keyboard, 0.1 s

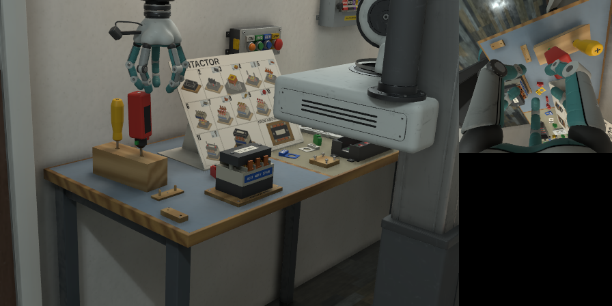R -150 294 1415, 2 100 -2, 42 1 91, 62, tips 0 -39 147, 37 -12 147, 23 31 146, -23 31 146, -37 -12 146. Base. Camera 548, 1 30 95, 100 -4 0

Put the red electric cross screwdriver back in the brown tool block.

> d8 s7
